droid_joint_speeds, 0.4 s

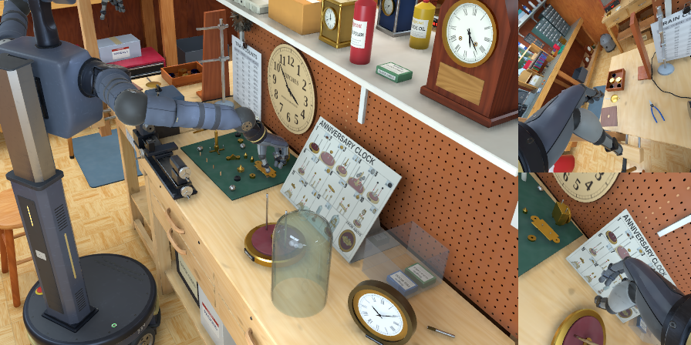R joints 73 133 -93 97 108 -35 -24, 188 -730 201, -3 -14 -99, 93 -36 2, 27, tips 15 26 125, 23 67 126, 6 68 125, -10 40 66, -21 39 60. L joints 109 43 -72 102 78 -98 56, 541 176 456, 0 0 -100, -100 0 0, 96, tips 15 12 123, 21 -106 124, 4 -106 125, -13 -107 122, -28 -104 102. Torso joints 719. Base. Camera -1114 -1381 1111, 74 40 -54, 48 -88 0

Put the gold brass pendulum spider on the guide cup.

[-0.66, -0.21, 0.31, 0.49, -0.73, 0.42, 1.33, 0.78, 0.000, 0.015, -0.005, 0.000, -0.008, -0.003, 0.000, -0.003, -0.003, 0.000, 0.000, 0.000, -0.001, 0.000, -0.003, 0.00, 0.00, 0.00, -0.01, 0.00, 0.00, 0.00, 0.00, 0.000, 0.000, 0.000, 0.000, 0.000, 0.000, 0.000, 0.000, 0.000, 0.000, 0.000, 0.000, 0.000, 0.000, 0.000, -0.001, 0.000, 0.000, 0.000]
